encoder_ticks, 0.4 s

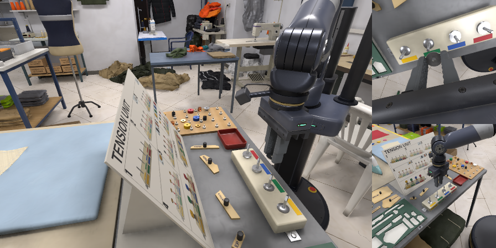R joints -9 48 59 0 73 47, 618 84 127, -1 0 -100, -62 -78 1, 24. Torso joints 520. Base. Camera 1023 185 419, -64 -58 -50, -66 75 -2
1951,2598,2719,2047,2878,2586,24,520,0,0,2048

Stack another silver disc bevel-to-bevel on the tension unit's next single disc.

1940,2615,2689,2048,2890,2595,17,520,0,0,2048
